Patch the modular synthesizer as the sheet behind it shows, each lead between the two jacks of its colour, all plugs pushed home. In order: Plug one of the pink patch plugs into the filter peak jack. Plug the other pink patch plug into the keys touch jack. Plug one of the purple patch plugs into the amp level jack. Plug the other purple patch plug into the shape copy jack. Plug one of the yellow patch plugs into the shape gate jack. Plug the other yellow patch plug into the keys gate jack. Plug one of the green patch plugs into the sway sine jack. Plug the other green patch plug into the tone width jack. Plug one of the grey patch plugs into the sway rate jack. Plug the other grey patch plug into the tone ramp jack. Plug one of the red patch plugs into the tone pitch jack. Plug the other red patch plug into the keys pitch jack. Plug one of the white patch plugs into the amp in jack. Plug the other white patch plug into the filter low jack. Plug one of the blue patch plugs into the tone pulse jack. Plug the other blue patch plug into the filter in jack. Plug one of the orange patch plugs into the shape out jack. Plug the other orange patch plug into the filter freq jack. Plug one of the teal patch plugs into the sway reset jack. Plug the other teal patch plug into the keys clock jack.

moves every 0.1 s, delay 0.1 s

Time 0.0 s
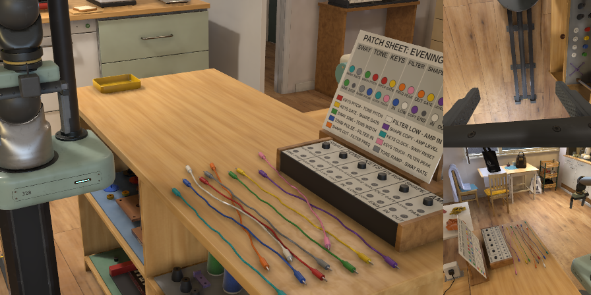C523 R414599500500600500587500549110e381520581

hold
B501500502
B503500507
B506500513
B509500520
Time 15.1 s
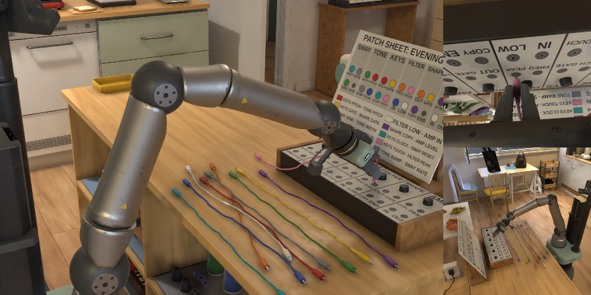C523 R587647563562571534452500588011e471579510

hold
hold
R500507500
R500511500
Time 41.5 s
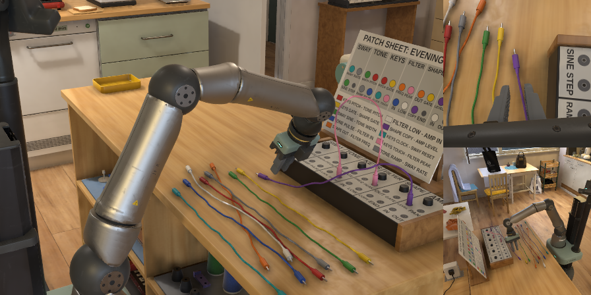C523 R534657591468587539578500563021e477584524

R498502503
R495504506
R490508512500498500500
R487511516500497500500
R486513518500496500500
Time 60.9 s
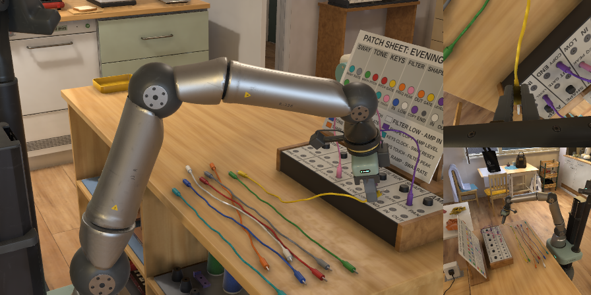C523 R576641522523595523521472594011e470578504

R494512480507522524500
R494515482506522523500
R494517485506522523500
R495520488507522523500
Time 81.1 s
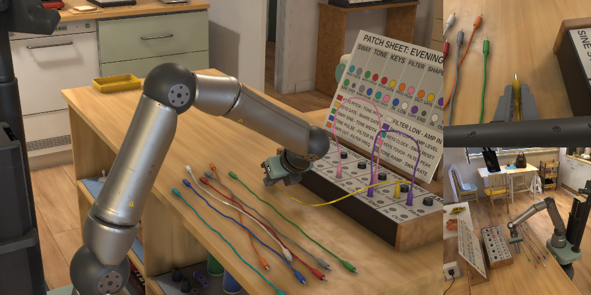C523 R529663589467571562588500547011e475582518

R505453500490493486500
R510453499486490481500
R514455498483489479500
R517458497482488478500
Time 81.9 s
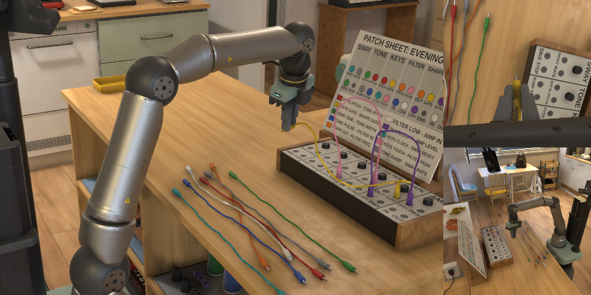C523 R540626587502598521565483574011e467580522

R533483491482488476500
R533495492482487476500
R524514495481487476500
R514532498481488477500
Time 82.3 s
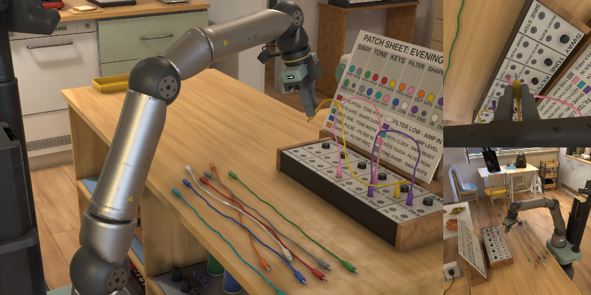C523 R554617583535594498544485589011e467581527

R506543500483489478500
R505548501485489480500
R518544497490492488500
R535536493496497496500
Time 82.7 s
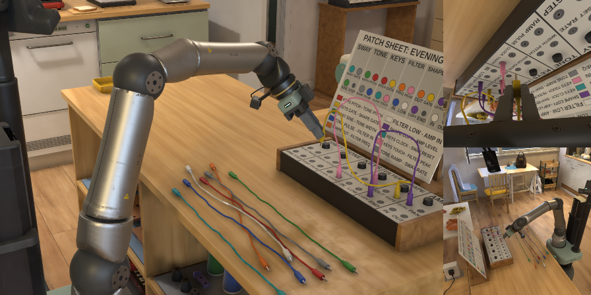C523 R559633583565574485525498597011e459579527

R539525490
R530513492
R522507494
R517505495
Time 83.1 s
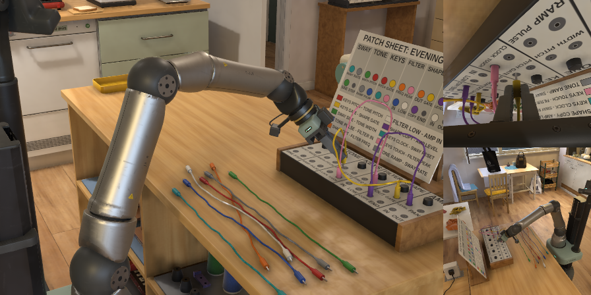C523 R573644580568571484523500597011e466583532

R509503497
R503501499
hold
hold
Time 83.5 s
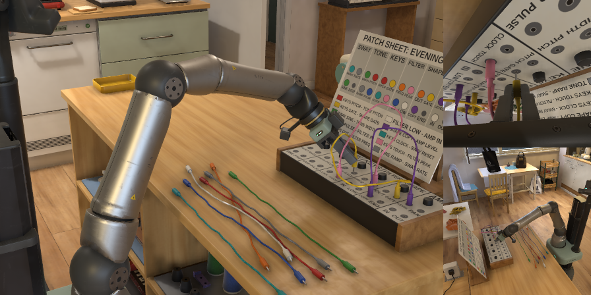C523 R578645579568571484523500597011e469585533

R500500500
hold
hold
R501502500
R501504500
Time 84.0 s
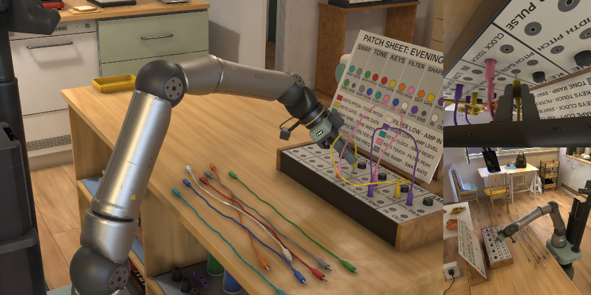C523 R578645579568571484523500597011e469585533

R501505500
R500505500
R500506500
R499506500
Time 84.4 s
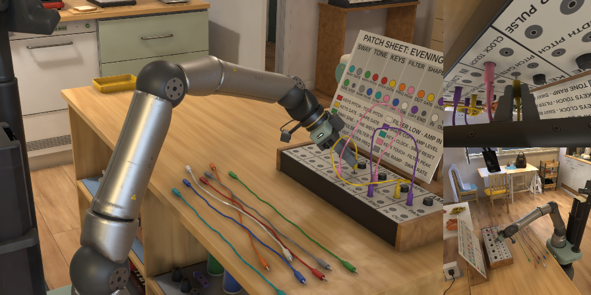C523 R579647579569571484523500597011e469585534

R499505500
hold
hold
hold
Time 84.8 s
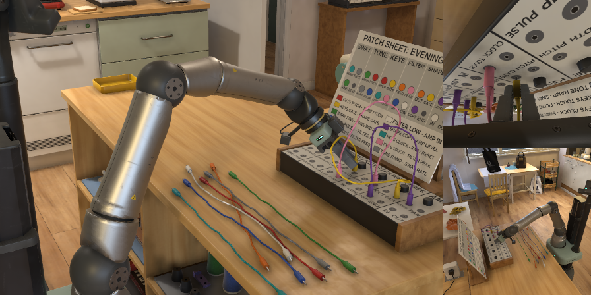C523 R579648579569571484523500597011e469585534

hold
R499507500
R499511500
R500514500
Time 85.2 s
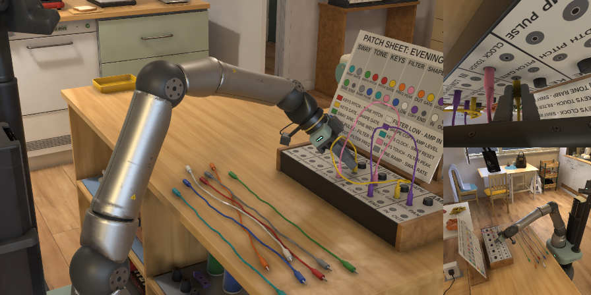C523 R579649579569570484523500597011e469585534

R500515500
R500512500
hold
hold
R500507500
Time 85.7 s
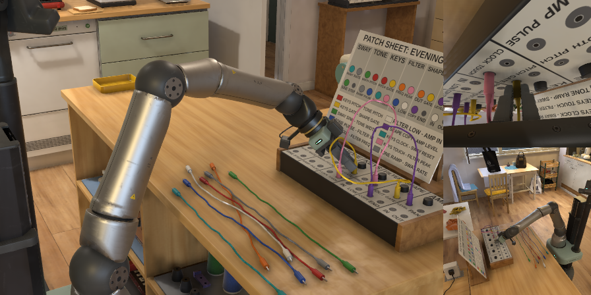C523 R579650579570570484523500597011e469585534

R500503500500500503510
R500502500500500502507
R500499500
R495493501
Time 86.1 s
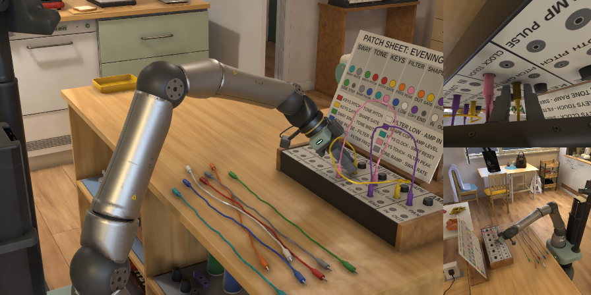C523 R579650579569571484523500597018e469585534

R488487503
R479478505
R471471507
R460467509502501503500
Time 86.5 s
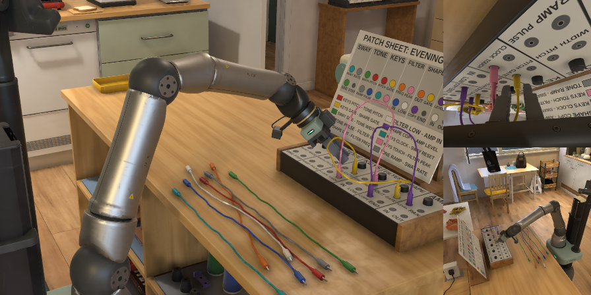C523 R572643580569571484523500597018e466583532

R454469510505504507500
R459479507511508514500
R468492504516511520500
R472502502519513523500
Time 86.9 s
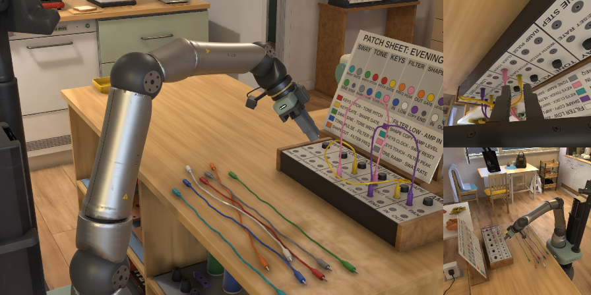C523 R554632584556582488531492595018e459579525

R472507503519514524503
R472510502519513525500
R472512502520513525500
R472513502520514524500
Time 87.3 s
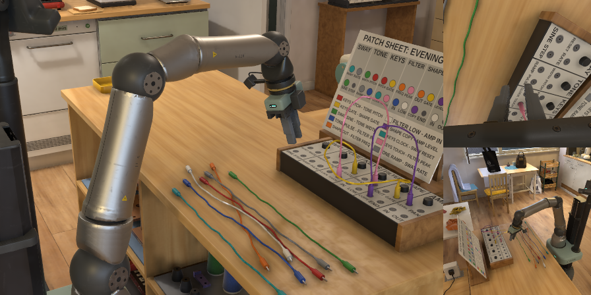C523 R541635584522597506554482583021e460578522

R472514503519513524500
R471515503519513524500
R470515503519514524500
R470516504520514524500
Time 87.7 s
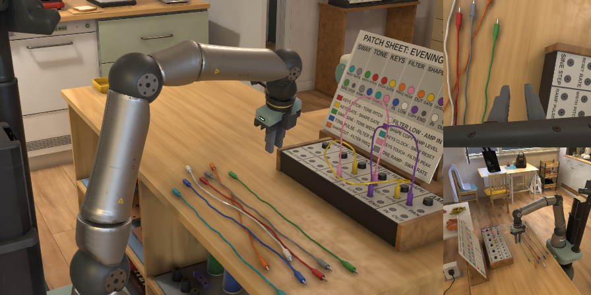C523 R528641586491594533575485564021e460577516

R470519505519513523500
R472524507517511521500
R474526509514510518500
R482524508508506511500
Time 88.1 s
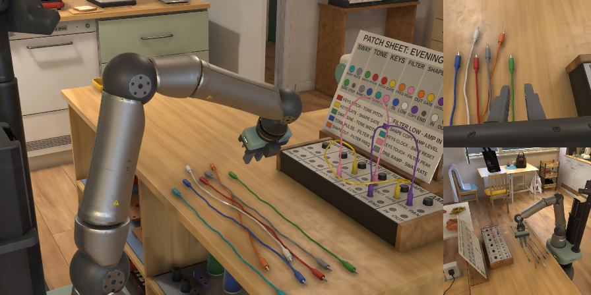C523 R515650588471576559588497547021e458576511

R490518506503502504500
R496510504
hold
R500500500
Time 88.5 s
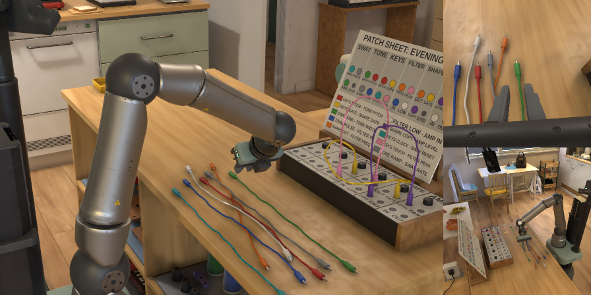C523 R511657591469571564590501543021e459576512

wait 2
R499502503
R497504507500499500500
R494507513500498500500
R491510518500498500500
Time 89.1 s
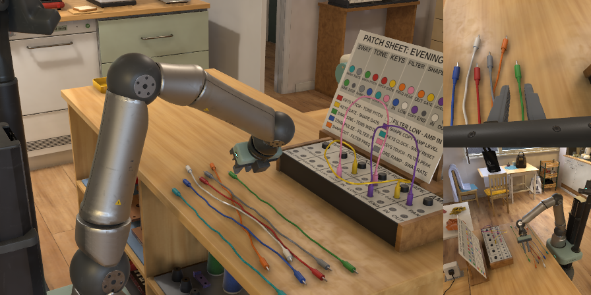C523 R510658593468571563590501544021e460576513

R490513520500497500500
R491513519
R494512514500499500500
R496511508
